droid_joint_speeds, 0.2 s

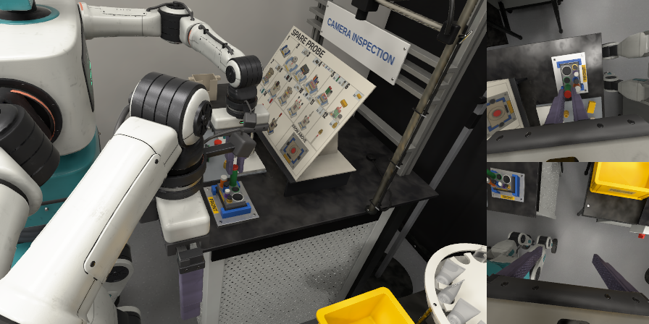R joints 107 97 -79 143 -68 108 -131, 230 -349 224, 0 0 -100, 0 -100 0, 128. L joints 87 7 -91 85 87 -89 -12, 440 -31 103, 0 0 -100, -100 1 0, 17. Torso joints 359. Base. Camera 179 -633 653, 33 70 -63, 93 -35 9

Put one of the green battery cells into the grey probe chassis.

[0.00, 0.00, 0.00, 0.00, 0.00, 0.00, 0.00, 0.00, -0.04, 0.00, -0.02, 0.00, -0.04, 0.03, 0.00, 0.94, 0.000, 0.000, 0.000, 0.00]
